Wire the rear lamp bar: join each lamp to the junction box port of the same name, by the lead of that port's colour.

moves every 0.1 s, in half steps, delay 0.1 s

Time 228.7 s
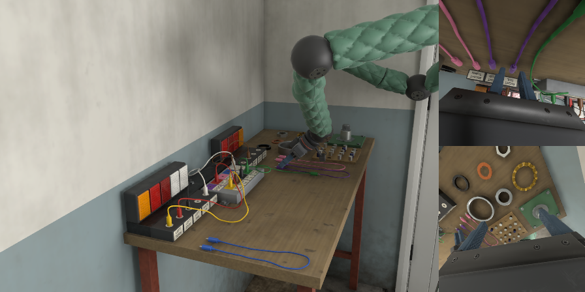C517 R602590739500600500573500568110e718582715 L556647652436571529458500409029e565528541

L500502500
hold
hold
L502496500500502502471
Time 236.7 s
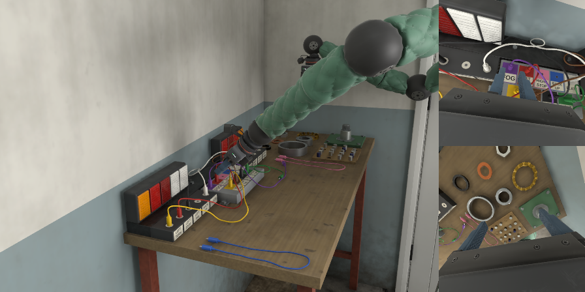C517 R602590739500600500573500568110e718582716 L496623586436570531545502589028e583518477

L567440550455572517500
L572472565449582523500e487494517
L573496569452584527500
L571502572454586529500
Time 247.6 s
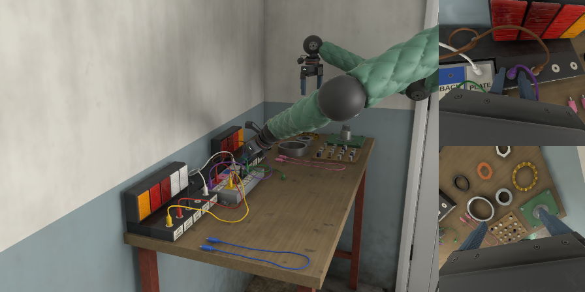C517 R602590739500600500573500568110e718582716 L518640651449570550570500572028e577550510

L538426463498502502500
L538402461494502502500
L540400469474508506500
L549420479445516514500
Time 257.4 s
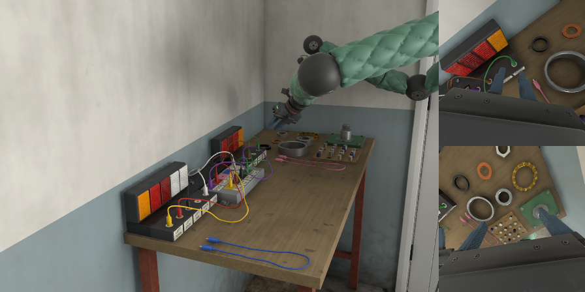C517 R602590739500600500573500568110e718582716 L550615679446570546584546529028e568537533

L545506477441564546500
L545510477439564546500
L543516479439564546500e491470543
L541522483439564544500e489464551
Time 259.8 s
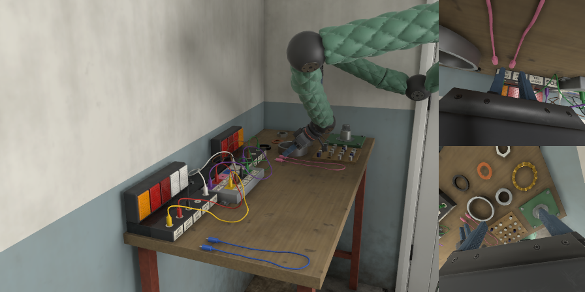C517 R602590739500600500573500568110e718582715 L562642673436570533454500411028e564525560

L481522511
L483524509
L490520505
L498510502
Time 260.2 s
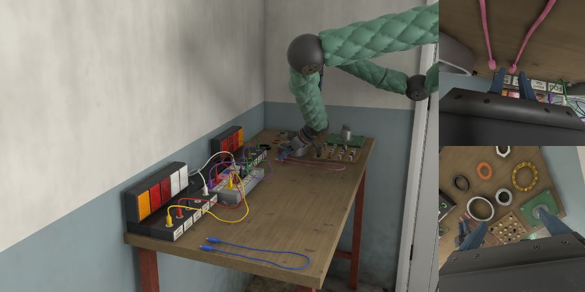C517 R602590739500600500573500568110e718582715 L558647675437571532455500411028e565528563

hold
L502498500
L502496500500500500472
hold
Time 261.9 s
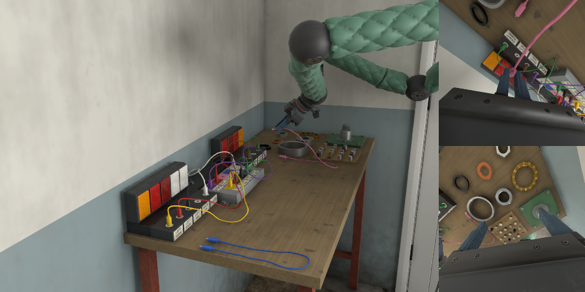C517 R602590739500600500573500568110e718582715 L553611668437571532500541409012e563517538

L440456406556436474500e519506391
L436472402558434472500e523508396
L436478402558434470500e526504404
L434486406556434472500e527504414
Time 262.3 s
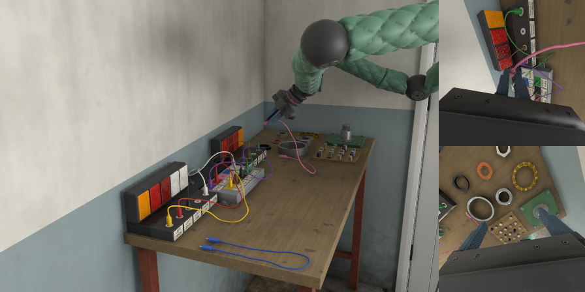C517 R602590739500600500573500568110e718582716 L540601649436571531547568443012e567517513

L430490404558434472500e527498424
L426496407558434472500
L422500409558434472500
L418510413558434472500
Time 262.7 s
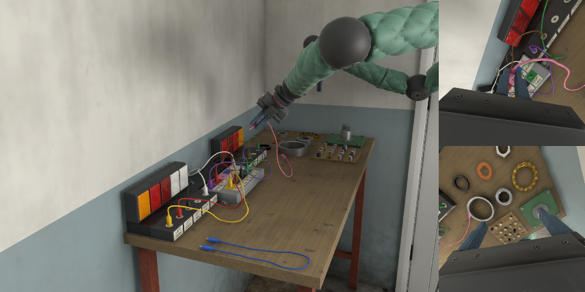C517 R602590739500600500573500568110e718582716 L525599629436571531575566502012e574516494

L415518421556436474500
L406532438554438474500
L403550456552440475500
L416578479551444477500e483540545
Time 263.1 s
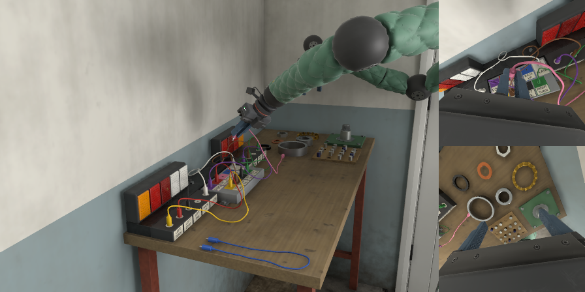C517 R602590739500600500573500568110e718582716 L506604613436571530571539559012e579516485

L442598498545450481500e480552559
L476602506535460486500
L504592506525472488500
L527562510512486493500
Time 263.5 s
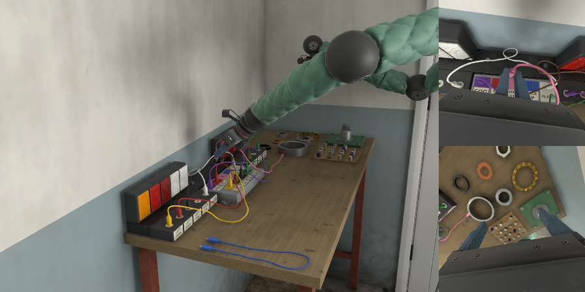C517 R602590739500600500573500568110e718582716 L492623611436571530547505588012e577524492

L535536514
L529514514
L516504507500500502500
L508498503
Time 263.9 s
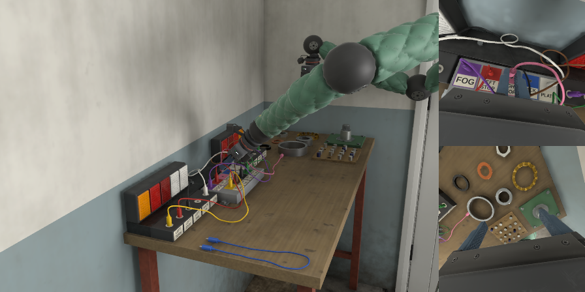C517 R602590739500600500573500568110e718582716 L497633613436571529541499591012e576530495

hold
hold
hold
hold
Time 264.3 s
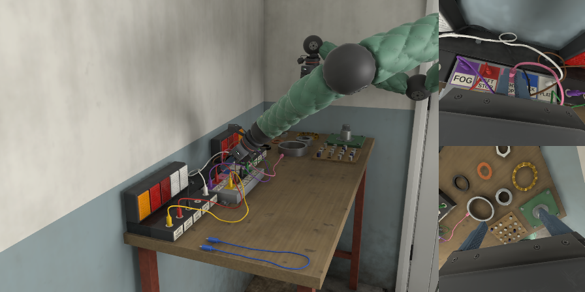C517 R602590739500600500573500568110e718582716 L498633613436571530541499591012e576530495

hold
L504494500
L504494502
hold
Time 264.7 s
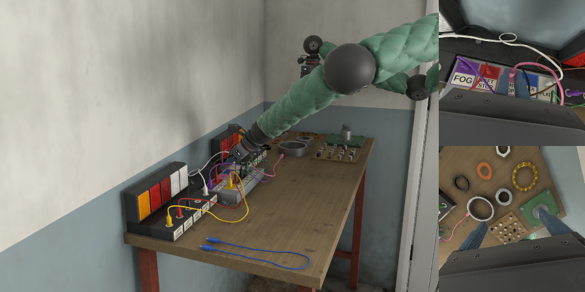C517 R602590739500600500573500568110e718582716 L498633613436571530541499591012e576530495

hold
hold
hold
L502502500
L498508500
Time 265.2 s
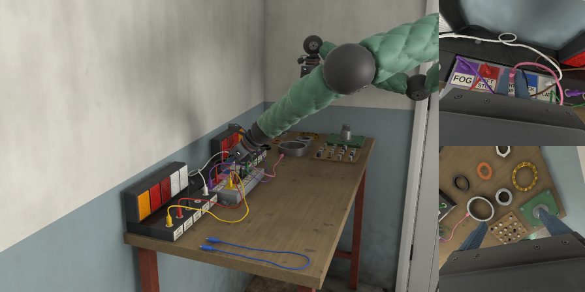C517 R602590739500600500573500568110e718582716 L498633614436571530541499591012e576530495

L500510500498500500500
L502506500
L504508500
L502510500
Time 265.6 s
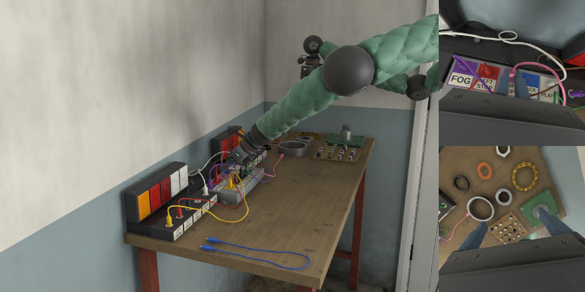C517 R602590739500600500573500568110e718582716 L497635614436571529541500591012e576531496

L502514500
L502518500
L502522500e494516526
L500526500
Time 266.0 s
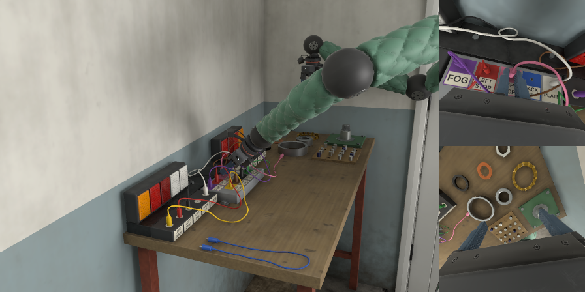C517 R602590739500600500573500568110e718582716 L497638614435570529541500591013e576533497

L500524500
hold
L500506500
L502500498
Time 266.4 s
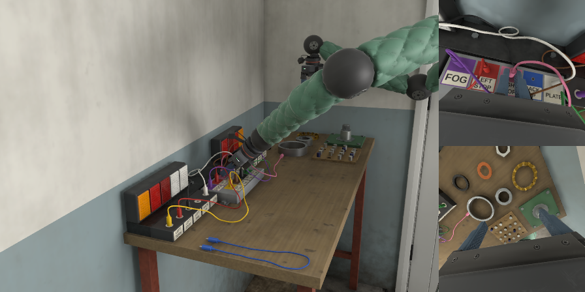C517 R602590739500600500573500568110e718582715 L497639614435570529541500591013e576534498

L502498498
hold
hold
L502498500500500500515
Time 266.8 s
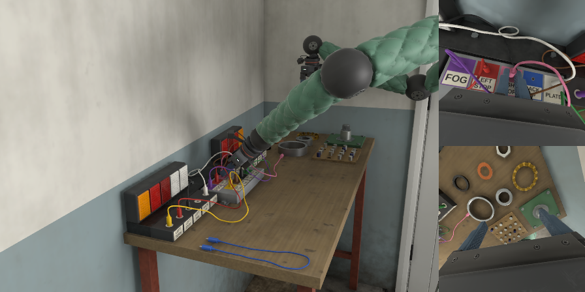C517 R602590739500600500573500568110e718582716 L497639614436571529541500591013e576533498

hold
hold
hold
L508490497
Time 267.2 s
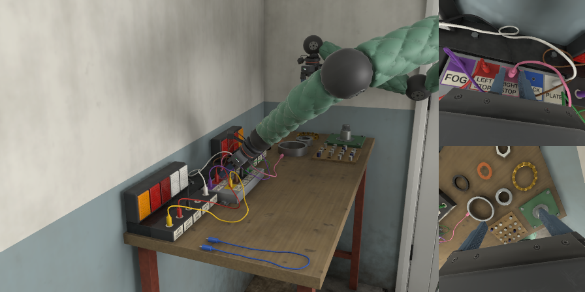C517 R602590739500600500573500568110e718582716 L497640614436571529541500591027e576533498

L523468490
L541444481
L549412479502498498500
L549394485506496494500
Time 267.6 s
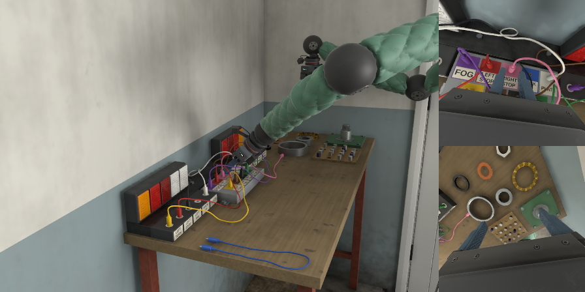C517 R602590739500600500573500568110e718582716 L502633611436571529541500591028e577530493

L557398516521488481500
L565418552536480468500e496478500
L574456583545472455500
L574486597547468447500
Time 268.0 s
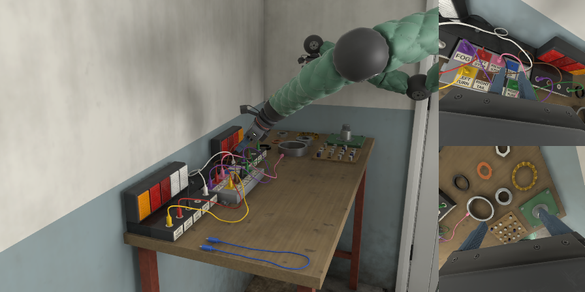C517 R602590739500600500573500568110e718582716 L514614617444575536530478593028e579522486

L577508601544464441500
L574510597542462441500
L574510593538462437500e482540561
L576510593536460434500e482540565
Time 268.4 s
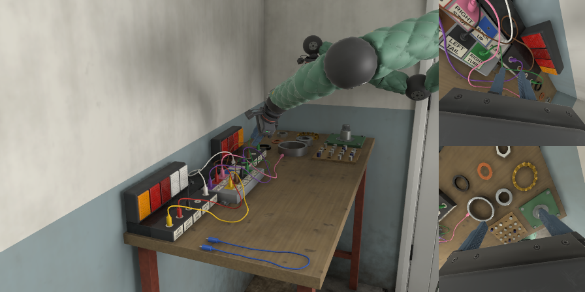C517 R602590739500600500573500568110e718582716 L529616637466580549489445583028e576527493

L574506593530460432500e484544567
L576510593524462430500e487550571
L574512595519462429500e489552575
L572516594515464429500e491556581
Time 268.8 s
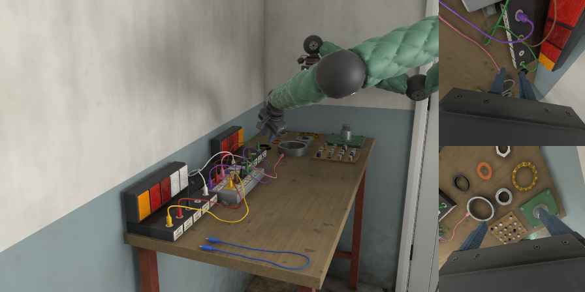C517 R602590739500600500573500568110e718582716 L544619657491580559440448561028e574534504

L570530590512466431500e497564582
L561548580506468435500e503572584
L546562561503474448500e509572576
L533568544501480456500e514570567
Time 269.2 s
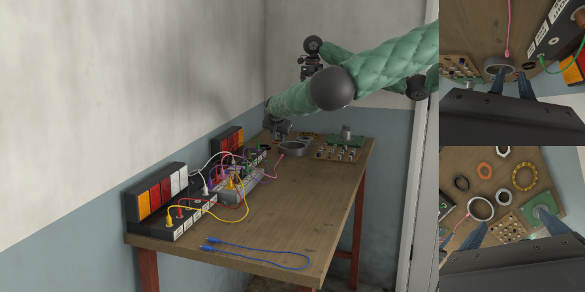C517 R602590739500600500573500568110e718582716 L557627675514575565410483539028e573545518

L518558525500488472500
L511544515499494484500
L509526509
L506512506
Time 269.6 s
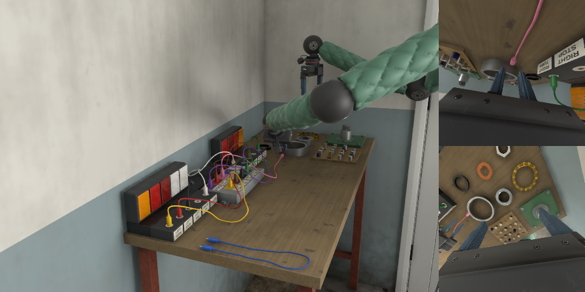C517 R602590739500600500573500568110e718582715 L560639681522572566405500532028e575555527

L502502502
hold
hold
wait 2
L505512516502500500500
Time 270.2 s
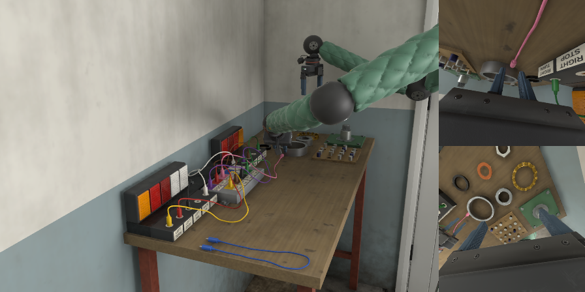C517 R602590739500600500573500568110e718582715 L560640681522572566405500532028e576557528

L510528533504500500500
L514534535
L512530527
L507520514
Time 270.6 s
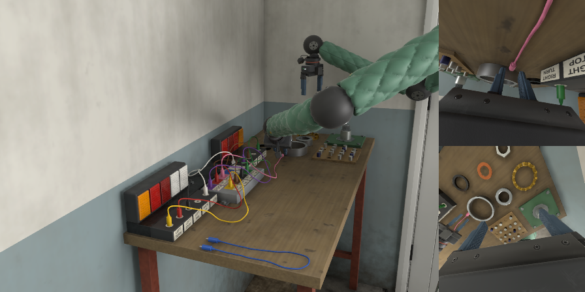C517 R602590739500600500573500568110e718582715 L561645686523570567405500532028e577561533

L504510506
hold
L504498500
L504498500500500500472
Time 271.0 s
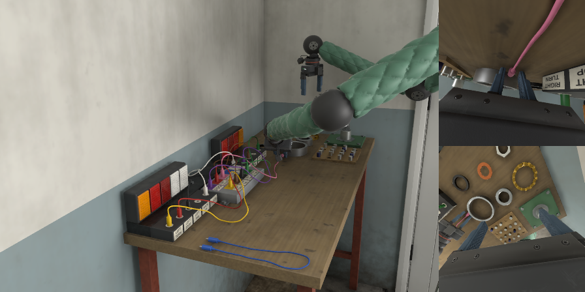C517 R602590739500600500573500568110e718582715 L561649688523570567405500532028e578564535

hold
hold
hold
hold
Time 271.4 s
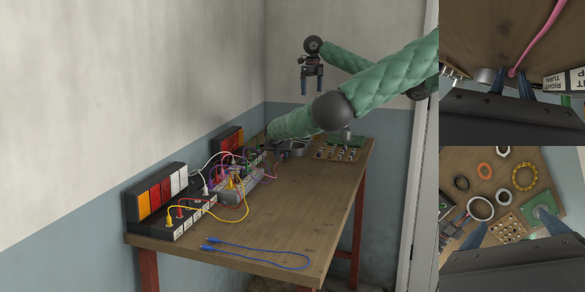C517 R602590739500600500573500568110e718582715 L562649688523570567405500532028e578564536

hold
hold
hold
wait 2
L499466490
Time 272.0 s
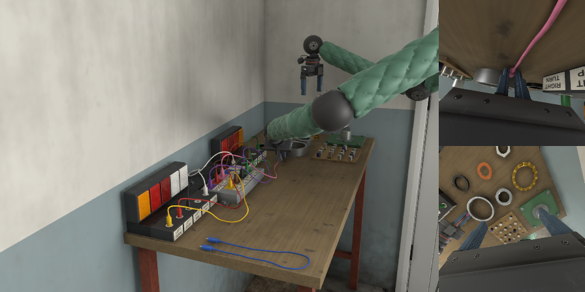C517 R602590739500600500573500568110e718582715 L562649688523570567405500532013e578564536

L497434480500502506500e485468487
L493412480500512530500
L493412490500524558500
L490414497495534576500
